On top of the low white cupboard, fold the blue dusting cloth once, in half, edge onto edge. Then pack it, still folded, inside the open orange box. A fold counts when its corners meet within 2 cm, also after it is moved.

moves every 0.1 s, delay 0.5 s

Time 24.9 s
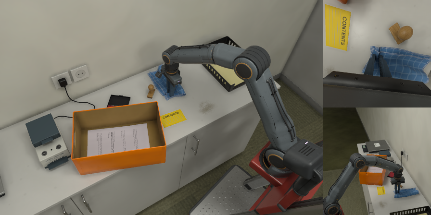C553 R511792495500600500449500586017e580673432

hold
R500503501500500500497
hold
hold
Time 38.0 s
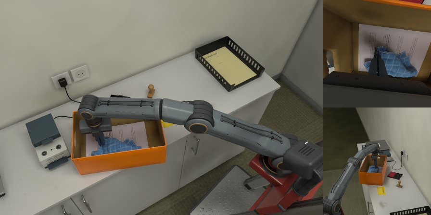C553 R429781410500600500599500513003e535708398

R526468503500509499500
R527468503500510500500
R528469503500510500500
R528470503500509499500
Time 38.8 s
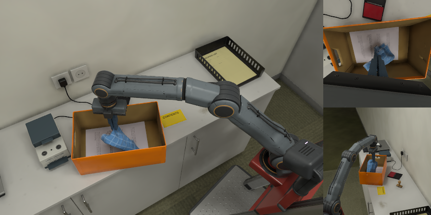C553 R450749412499600500599501489003e557678397

R529488503500509499500
R529491503500508499500
R529492503500507500500
R527493503500507500500
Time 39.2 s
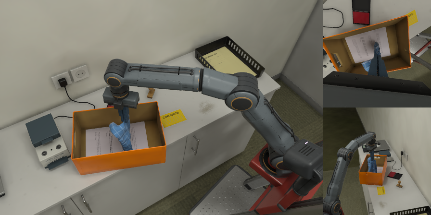C553 R462738414500600500597500476003e566671397

R521496502500506499500
R515497502500504499500
R507498501
R502499500
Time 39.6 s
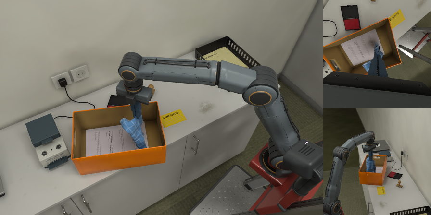C553 R476732415500600500593500462003e582661396

hold
hold
hold
hold
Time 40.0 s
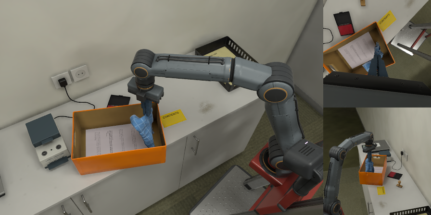C553 R484730416500600500590500456003e588658395

hold
hold
hold
hold
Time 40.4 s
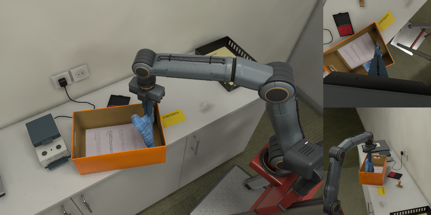C553 R485730416500600500590500456003e588658395

hold
hold
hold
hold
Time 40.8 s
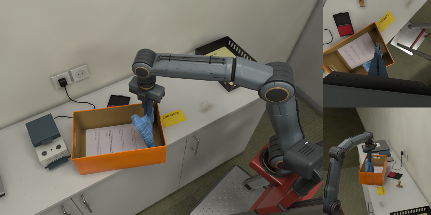C553 R484730416500600500590500456003e588658395

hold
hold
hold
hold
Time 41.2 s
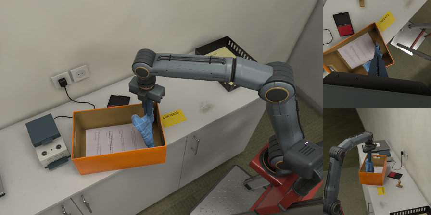C553 R484730416500600500590500456003e588658395

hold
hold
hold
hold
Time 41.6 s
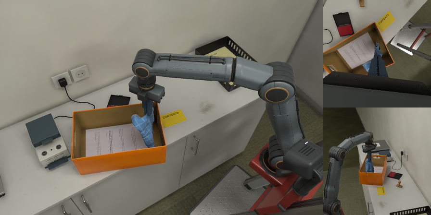C553 R484730416500600500590500456003e588658395

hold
R499506500
R498512500
R495518500
R491521500
R483521499500498500500
R475517498500496501500
R470515497500495501500
R469514497500494500500
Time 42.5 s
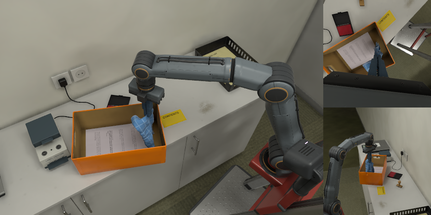C553 R484733416500600500590500456003e587658395

R468516497500493500500
R468518497500493501500
R469521496500492501500
R469523496500490501500
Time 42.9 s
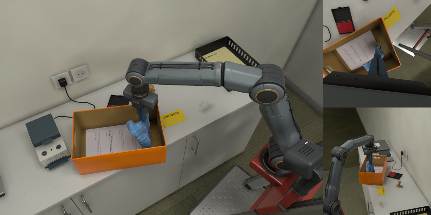C553 R477741415500600500591500458003e580662396

R469523497500490500500
R469524497500491500500
R470525497500491501500
R472524497500490501500
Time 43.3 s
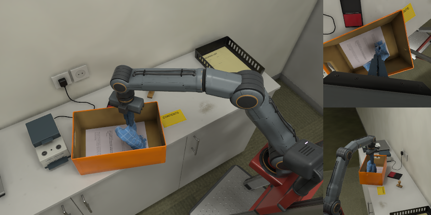C553 R463748414500600500595500468003e567670397

R474524497500490501500
R475525497500491500500
R476525497499491500500
R476526498499491501500
